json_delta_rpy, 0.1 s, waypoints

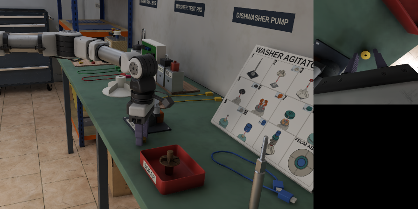R 827 -232 17, 1 0 -100, -40 -92 0, 44. Camera 719 -1073 448, 16 92 -35, 99 -16 4

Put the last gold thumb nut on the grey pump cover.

{"arm": {"position": {"x": 0.0, "y": 0.2, "z": 0.7}, "rotation": {"roll": 0.0, "pitch": 0.0, "yaw": -0.8}, "grip": 0.04}}
